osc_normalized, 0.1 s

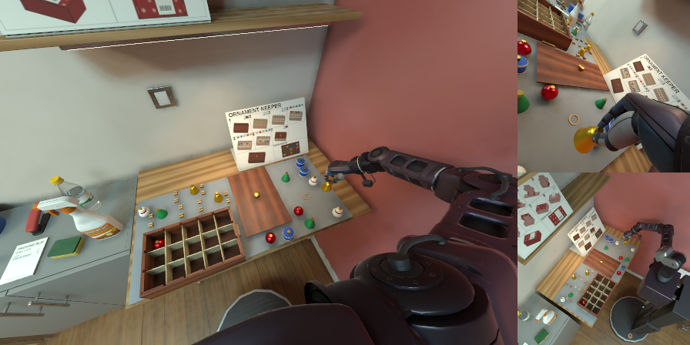R 423 -448 141, 5 3 -100, 76 65 6, 1, tips 13 29 105, 13 49 106, 5 36 57, -9 34 52, -18 34 46. Base. Head -20 50. Camera 122 -31 704, 60 -22 -77, -34 -94 0

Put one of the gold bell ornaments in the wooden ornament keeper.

[0.008, 0.173, 0.007, 0.009, 0.008, -0.003, 1.00, 0.000, 0.000, 0.000, 0.000, 0.000, 0.000, 0.000, 0.000, 0.000, 0.000, 0.000, 0.000, 0.000, 0.000, 0.000, 0.000, 0.000, 0.000, 0.000, 0.000]
